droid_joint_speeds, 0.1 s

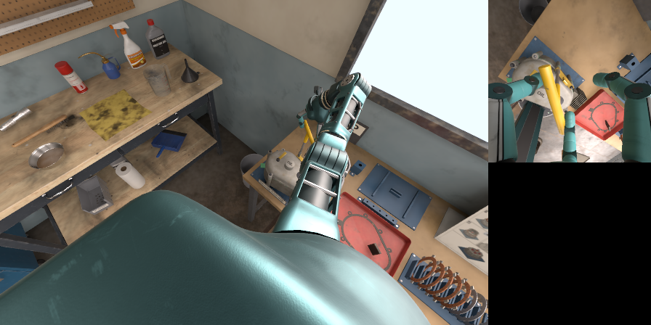R joints -17 57 47 36 -95 97, 633 230 285, 12 -4 -99, 24 -97 6, 77, tips 0 -47 153, 40 23 152, -40 23 152. Torso joints 829. Base. Camera 78 49 889, 36 37 -86, 72 -69 0

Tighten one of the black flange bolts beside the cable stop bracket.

[-0.06, -0.27, 0.58, -0.34, 0.32, 1.06, 0.48, 0.000, 0.000, 0.000, 0.000, 0.000, 0.000, 0.000, 0.000, 0.000, 0.000, 0.000, 0.000, 0.00]
